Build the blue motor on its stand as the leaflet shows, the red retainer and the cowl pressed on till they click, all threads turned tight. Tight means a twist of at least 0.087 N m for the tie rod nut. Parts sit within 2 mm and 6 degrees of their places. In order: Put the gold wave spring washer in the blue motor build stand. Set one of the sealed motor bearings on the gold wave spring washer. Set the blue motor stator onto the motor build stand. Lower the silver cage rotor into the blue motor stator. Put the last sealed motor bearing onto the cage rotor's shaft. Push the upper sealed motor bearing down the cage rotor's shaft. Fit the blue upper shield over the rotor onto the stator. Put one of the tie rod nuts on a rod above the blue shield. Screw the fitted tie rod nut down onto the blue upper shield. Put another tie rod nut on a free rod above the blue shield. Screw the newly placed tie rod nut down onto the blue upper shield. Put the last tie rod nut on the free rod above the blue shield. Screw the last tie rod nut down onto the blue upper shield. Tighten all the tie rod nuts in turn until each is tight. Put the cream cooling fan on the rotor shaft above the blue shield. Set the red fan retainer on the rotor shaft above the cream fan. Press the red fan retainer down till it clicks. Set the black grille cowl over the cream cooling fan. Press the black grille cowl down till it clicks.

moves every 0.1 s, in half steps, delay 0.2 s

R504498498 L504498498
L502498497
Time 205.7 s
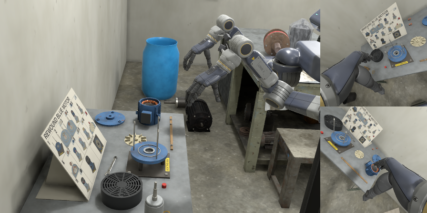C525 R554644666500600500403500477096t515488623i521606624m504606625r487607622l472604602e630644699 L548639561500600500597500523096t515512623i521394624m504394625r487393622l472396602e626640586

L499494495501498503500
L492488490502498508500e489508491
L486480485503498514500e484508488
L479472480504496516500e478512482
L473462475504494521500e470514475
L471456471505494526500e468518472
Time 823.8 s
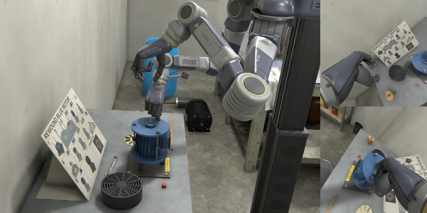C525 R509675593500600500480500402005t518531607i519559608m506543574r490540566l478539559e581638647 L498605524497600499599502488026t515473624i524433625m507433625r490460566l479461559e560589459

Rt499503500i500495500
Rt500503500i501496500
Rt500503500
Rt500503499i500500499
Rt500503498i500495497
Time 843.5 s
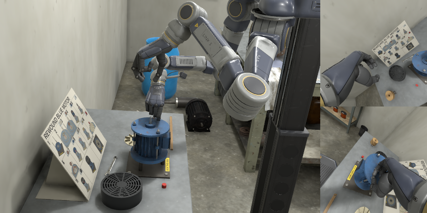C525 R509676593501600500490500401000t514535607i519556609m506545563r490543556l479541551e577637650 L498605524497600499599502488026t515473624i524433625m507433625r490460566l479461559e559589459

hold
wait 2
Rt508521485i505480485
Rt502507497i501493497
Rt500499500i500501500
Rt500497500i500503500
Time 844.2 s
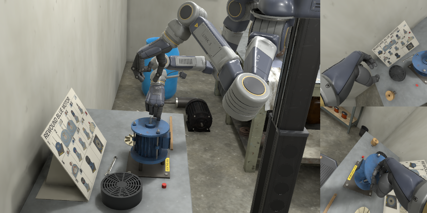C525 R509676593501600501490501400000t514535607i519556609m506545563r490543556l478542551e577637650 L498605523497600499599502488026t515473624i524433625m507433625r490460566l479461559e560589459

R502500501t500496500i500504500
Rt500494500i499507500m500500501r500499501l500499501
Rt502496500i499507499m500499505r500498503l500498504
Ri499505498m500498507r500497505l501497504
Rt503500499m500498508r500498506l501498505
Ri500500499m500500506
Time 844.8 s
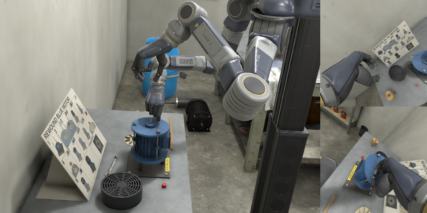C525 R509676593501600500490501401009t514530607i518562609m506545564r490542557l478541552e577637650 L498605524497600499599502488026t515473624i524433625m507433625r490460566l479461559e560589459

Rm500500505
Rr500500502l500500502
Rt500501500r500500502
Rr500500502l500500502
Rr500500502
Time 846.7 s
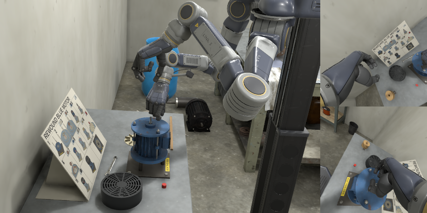C525 R510667573500600500470500405009t517530606i518564608m506543574r490540566l479539560e573637646 L498605523497600499599502488026t515473624i524433625m507433625r490460566l479461559e560589459

R495526481499510502500
R499518495
R502510501
R501504503
hold
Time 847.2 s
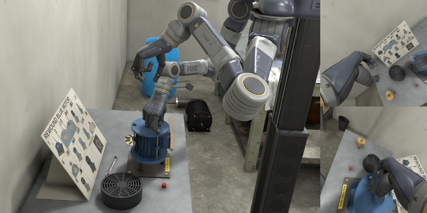C525 R508674565499600500459500409009t517530606i518564608m506543574r490540566l479539560e571637643 L498605523497600499599502488026t515473624i524433625m507433625r490460566l479461559e560589459

hold
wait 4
R502498504
hold
hold
hold
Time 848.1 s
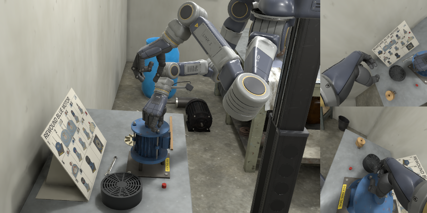C525 R507674566499600500459499409009t517530606i518564608m506543574r490540566l479539560e571637643 L498605523497600499599502488026t515473624i524433625m507433625r490460566l479461559e560589459

R504504500500502500500
R504508500
R504510500501502498500
R504510500
R503506502500502500500
hold
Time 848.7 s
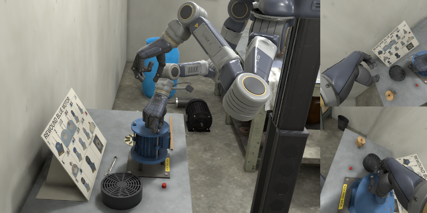C525 R508676566500600500458500409009t517530606i518564608m506543574r490540566l479539560e572637643 L498605523497600499599502488026t515473624i524433625m507433625r490460566l479461559e560589459

hold
hold
Rt500505500i500495500
hold
hold
Ri501495500
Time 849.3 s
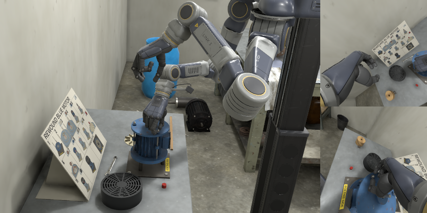C525 R508677566500600500457500410009t517530606i518564608m506543574r490540566l479539560e572637643 L498605523497600499599502488026t515473624i524433625m507433625r490460566l479461559e560589459

Ri500495500
Rt500501500i500495500
Rt500502500i500495500
Rt500503500i500500499
Rt500499500i500498499
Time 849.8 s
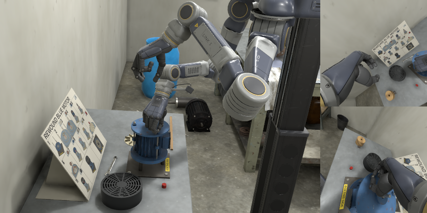C525 R508677565500600500457500410000t517535606i518556608m506543574r490540566l479539560e572637643 L498605523497600499599502488026t515473624i524433625m507433625r490460566l479461559e560589459

Rt501505497i501494496m500500499r500500499l500500499
Rt502510494i503488493m500500497r500500497l500500497
Rt502514492i503485491
Rm500500497r500500497
Rm500500497r500500497l501501497
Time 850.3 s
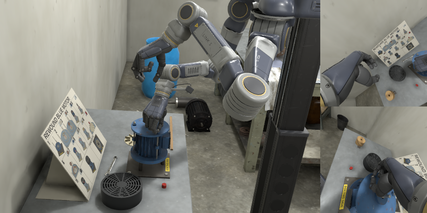C525 R508677565500600500457500410000t517536606i518556608m507543573r490540565l479539559e572637643 L498605523497600499599502488026t515473624i524433625m507433625r490460566l479461559e560589459

Rm500500497
Rt502514491i503485490m500500497r500500497
Rm500500497r500500497l500500498
hold
Rm500500497r500501497l500500498
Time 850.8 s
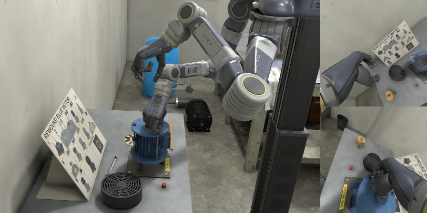C525 R508677565500600500457500410000t517536606i519556608m507543568r490540561l479540554e572637643 L498605523497600499599502488026t515473624i524433625m507433625r490460566l479461559e560589459

hold
hold
Rm500501498r499501499l500501499
hold
hold
Rm500501499r500502499l500501499
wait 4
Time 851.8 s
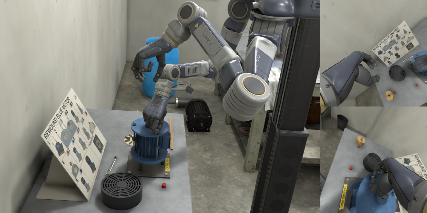C525 R508677565500600500457500410000t517536606i519556608m507545562r490543556l478542551e572637643 L498605523497600499599502488026t515473624i524433625m507433625r490460566l479461559e560589459

hold
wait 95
R502500504500514500500
R502500504500528500500
R502500504499522502500
hold
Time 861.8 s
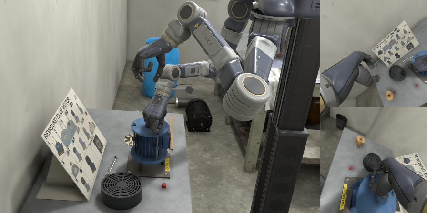C525 R508677565500600500454500411000t517536606i519556608m507545562r490543556l478542551e573638642 L498605523497600499599502488026t515473624i524433625m507433625r490460566l479461559e560589459

hold
hold
hold
hold
hold
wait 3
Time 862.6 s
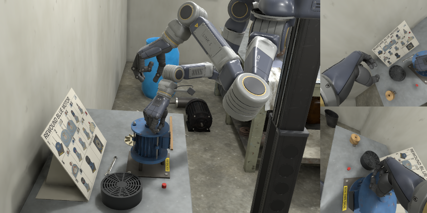C525 R508677566499600500445500416000t517536606i519556608m507545562r490543556l478542551e577639641 L498605523497600499599502488026t515473624i524433625m507433625r490460566l479461559e560589459

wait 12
Rt501514492
hold
hold
hold
hold
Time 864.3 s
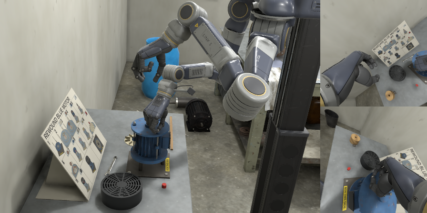C525 R508677566499600500445500416000t517536606i519556608m507545562r490543556l478542551e577639641 L498605523497600499599502488026t515473624i524433625m507433625r490460566l479461559e560589459

hold
hold
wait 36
R502500504500516500500
R502500504500528500500
R502500504500520500500
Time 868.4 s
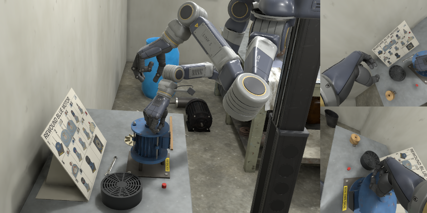C525 R508677566500600500444500417000t517536606i519556608m507545562r490543556l478542551e577639641 L498605523497600499599502488026t515473624i524433625m507433625r490460566l479461559e559589459

R503500502500508500500
hold
Rt501512493i503486491
Rt501510494i503488492
Rt501512493i503486491
Rt501513492i503485490
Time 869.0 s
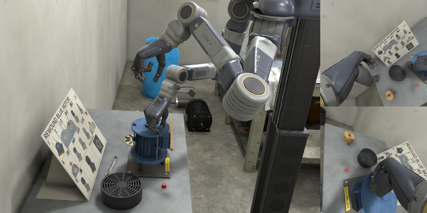C525 R508677566500600500434500425000t517536606i519556608m507545562r490543556l478542551e580639639 L498605523497600499599502488026t515473624i524433625m507433625r490460566l479461559e559589459

Rt501514492
hold
R503500502
hold
hold
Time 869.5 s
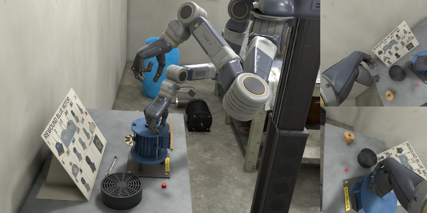C525 R508677566500600500434500425000t517536607i519556609m507545562r490543556l478542551e580639639 L498605523497600499599502488026t515473624i524433625m507433625r490460566l479461559e560589459

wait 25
Rt502514492
hold
hold
R503500502
hold
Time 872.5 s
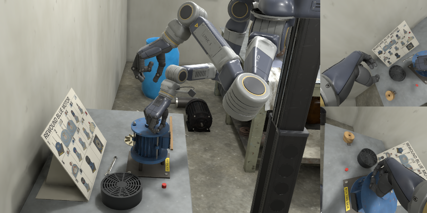C525 R508677566500600500434500425000t517536607i519556608m507545562r490543556l478542551e580639639 L498605523497600499599502488026t515473624i524433625m507433625r490460566l479461559e560589459

hold
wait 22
R503500502500516500500
R503500502500528500500
R503500502499520502500
R503500502499508502500
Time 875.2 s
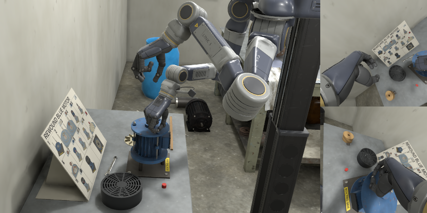C525 R508677566500600500431500428000t517536607i519556608m507545562r490543556l478542551e580639638 L498605523497600499599502488026t515473624i524433625m507433625r490460566l479461559e560589459

hold
hold
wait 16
Rt503514492
hold
hold
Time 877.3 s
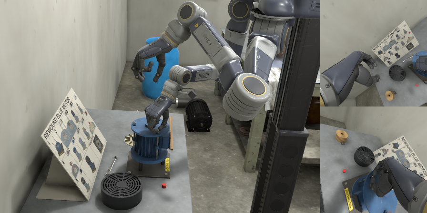C525 R508677566499600500424500435000t517536607i519556609m507545562r490543556l478542551e582640637 L498605523497600499599502488026t515473624i524433625m507433625r490460566l479461559e560589459

hold
hold
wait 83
Rt504517490i503483488
Rt504518489i503482487
hold
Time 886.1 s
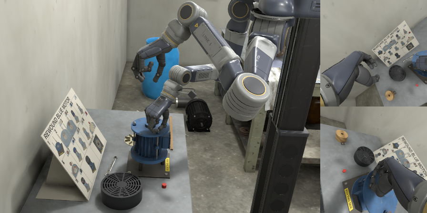C525 R508677566499600500424500435000t518536607i519556608m507545562r490543556l478542551e582640637 L498605523497600499599502488026t515473624i524433625m507433625r490460566l479461559e560589459

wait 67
Rt504520487i504481486
Rt504521486i504480484
Ri505479484
hold
hold
hold
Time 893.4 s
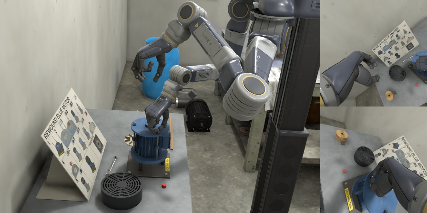C525 R508677566499600500424500435000t518536607i519556608m507545562r490543556l478542551e582640637 L498605523497600499599502488026t515473624i524433625m507433625r490460566l479461559e560589459

hold
hold
hold
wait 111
R503500502500514500500
R503500502500526500500
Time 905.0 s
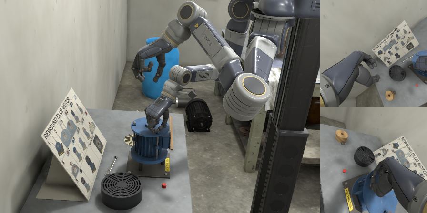C525 R508677566499600500424500435000t517536607i519556609m507545562r490543556l478542551e582640637 L498605523497600499599502488026t515473624i524433625m507433625r490460566l479461559e560589459

R503500502500518500500
hold
hold
hold
hold
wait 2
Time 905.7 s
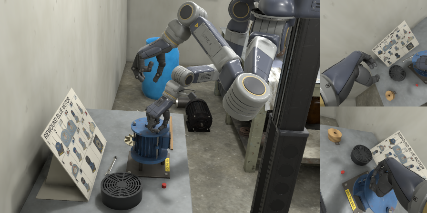C525 R508677566500600500417500444000t517536607i519556609m507545562r490543556l478542551e583640636 L498605523497600499599502488026t515473624i524433625m507433625r490460566l479461559e560589459

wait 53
R503500502500504500500
R503500502500514500500
R503500502500524500500
R503500502500518500500
hold
hold
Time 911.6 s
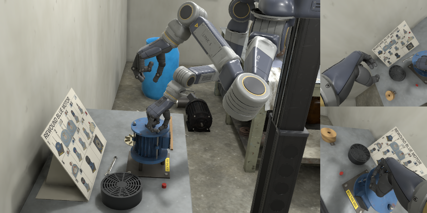C525 R508677566500600500412500452000t517536607i519556609m507545562r490543556l478542551e583640636 L498605523497600499599502488026t515473624i524433625m507433625r490460566l479461559e560589459

hold
Rt503521486
hold
hold
hold
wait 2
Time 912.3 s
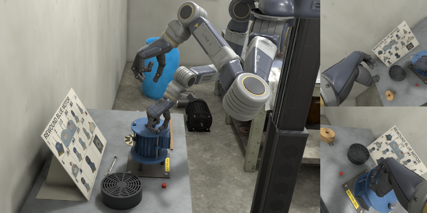C525 R508677566500600500411500455000t517536607i519556609m507545562r490543556l478542551e583640636 L498605523497600499599502488026t515473624i524433625m507433625r490460566l479461559e560589459

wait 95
R503500502500514500500
R503500502500526500500
R502500501499518502500
hold
R502500501500502500500
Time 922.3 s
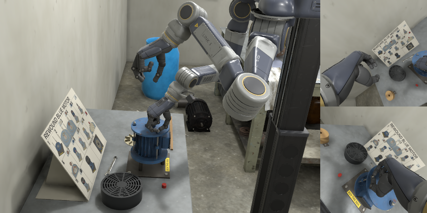C525 R508677566500600500406500465000t516536607i518556609m507545562r490543556l478542551e582640636 L498605523497600499599502488026t515473624i524433625m507433625r490460566l479461559e560589459

hold
hold
hold
hold
hold
hold
hold
hold
Rt505521485
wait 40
Rt506522485
hold
hold
hold
hold
hold
hold
hold
hold
hold
hold
hold
hold
hold
hold
hold
hold
hold
hold
hold
hold
hold
hold
hold
hold
hold
hold
hold
hold
hold
hold
hold
hold
Rt507522485i505480485
hold
hold
hold
hold
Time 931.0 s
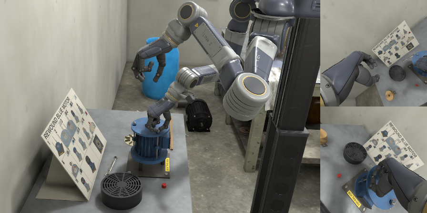C525 R508677566500600500406500466000t517536607i519555609m507545562r490543556l478542551e581640636 L498605524497600499599502488026t515473624i524433625m507433625r490460566l479461559e559589459

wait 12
R502500501500502500500
R503502502500510500500
R504502500500518500500
R504502500500522500500
R504502500500520500500
R503502499500512500500
hold
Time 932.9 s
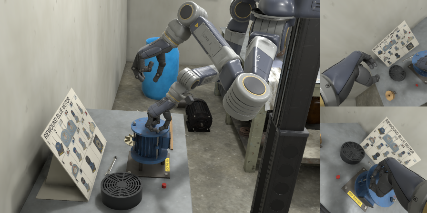C525 R508677566500600500403500476000t517535607i519555609m507545562r490543556l478542551e580640636 L498605524497600499599502488026t515473624i524433625m507433625r490460566l479461559e560589459

R503502499500502500500
hold
hold
hold
hold
hold
hold
hold
hold
hold
hold
hold
hold
hold
hold
hold
hold
hold
hold
hold
hold
hold
hold
hold
hold
hold
hold
hold
hold
hold
Rt506523484i505480486
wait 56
Rt506523482i505481486
hold
hold
hold
hold
hold
hold
hold
hold
hold
hold
hold
hold
hold
hold
hold
R502500501500500500500
hold
hold
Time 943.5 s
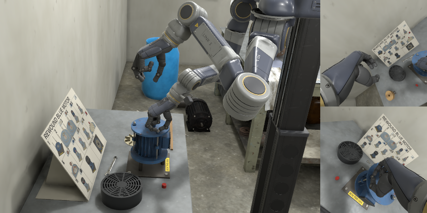C525 R508676566499600500402499481000t517536607i518556609m507545562r490543556l478542551e579639636 L498605524497600499599502488026t515473624i524433625m507433625r490460566l479461559e559589459

hold
R502500501500500500500
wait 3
Rt505522484i504481487
Rt503511493i502490495
Rt500499500i500499500
Rt500498500i500502500
Rt500497500i499503500
Rt500496500i499505500
Rt500494500i499508499m500499504r500499502l500499501
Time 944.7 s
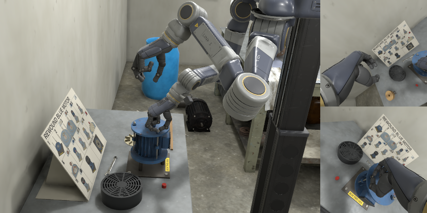C525 R508677566499600500402499480001t517535607i519555609m507545562r490543556l478542551e579640636 L498605523497600499599502488026t515473624i524433625m507433625r490460566l479461559e559589459

Rt500497499i499506499m500499506r500498506l501498505
Rr500499504l500498504
Rm500500506r500497504l501499506
Rm500500506r500498504
Rl501500504
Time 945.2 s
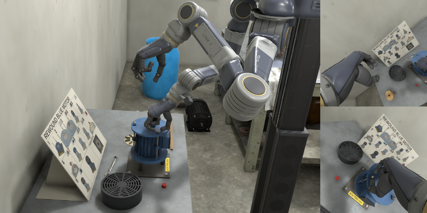C525 R508677566499600500402500481009t517530606i518564608m507544568r490541560l478540554e579640636 L498605523497600499599502488026t515473624i524433625m507433625r490460566l479461559e560589459

Ri500499500l500500502
Rr500500502
Rm500500501l500500501
Rr500501501
Rr500501501
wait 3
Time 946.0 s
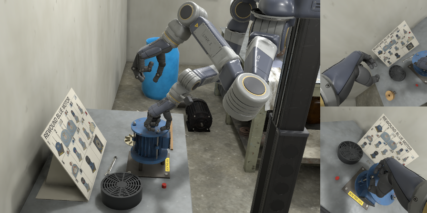C525 R508677566499600500402500481009t517530606i518564608m507544574r490540565l478539560e579640636 L498605523497600499599502488026t515473624i524433625m507433625r490460566l479461559e560589459

hold
R502500501500490500500
R503500499501478498500
R503500499499472497500
R503498499498470499500
R502498501499470502500
R502498501499472502500
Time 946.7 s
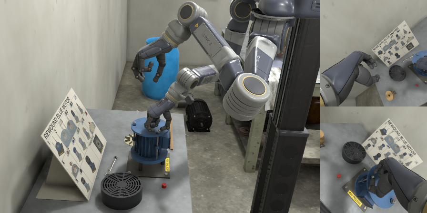C525 R508677566501600501405501467009t517530606i518564608m507544574r490540566l479539560e581640636 L498605523497600499599502488026t515473624i524433625m507433625r490460566l479461559e560589459

R503498502500472500500
R503498502500474500500
R501500503500484500500
hold
hold
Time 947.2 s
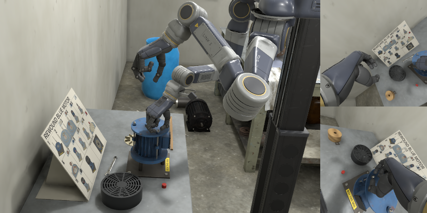C525 R508677566500600501418500443009t517530606i518564608m507544574r490540566l479539560e583640636 L498605523497600499599502488026t515473624i524433625m507433625r490460566l479461559e560589459

hold
Rt500505500i501495500
hold
Ri501495500
Ri500495500
Rt500501500i500495500
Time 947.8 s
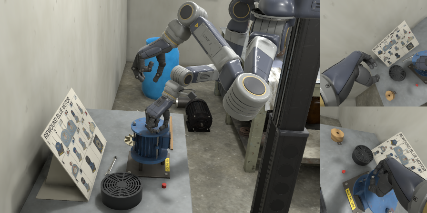C525 R508677566500600501419501441004t517533606i518560608m507544574r490540566l479539560e583640636 L498605523497600499599502488026t515473624i524433625m507433625r490460566l479461559e560589459

Rt500502500i500495500
Rt500503500i500499499
Rt501502499i501496498
Rt502510494i503489493m500500498r500500498l500500498
Rt503517488i504482487m500500497r500500497l501500497
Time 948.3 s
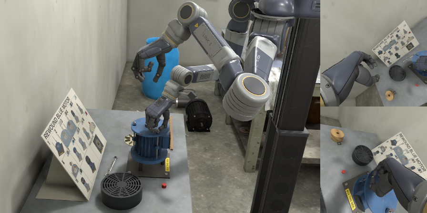C525 R508677566500600501419501441000t517535607i518556609m507544574r490540566l479539560e583640636 L498605523497600499599502488026t515473624i524433625m507433625r490460566l479461559e560589459

Rt503520487i505480485
R503498502t503521486i505479485m500500497r500500497l501501497
Rm500500497r500500497
Rm500500497l500500498
Rm500500497r500500497l500500498
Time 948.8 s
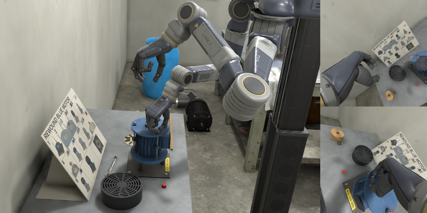C525 R508677566500600501419501441000t517536607i519556609m507544571r490540563l479540557e583640636 L498605523497600499599502488026t515473624i524433625m507433625r490460566l479461559e560589459

hold
R503500502m500500497r500501497l500501498
hold
Rm500500497l500501498
Rm500500497r499501498
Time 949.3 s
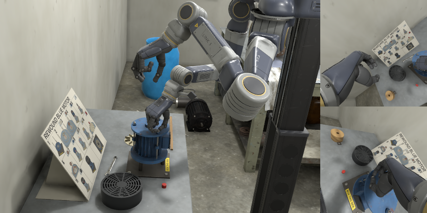C525 R508677566500600501419501441000t517536607i519555609m507544567r490540559l479540553e583640636 L498605523497600499599502488026t515473624i524433625m507433625r490460566l479461559e560589459

hold
hold
Rm500501499r500502499
hold
hold
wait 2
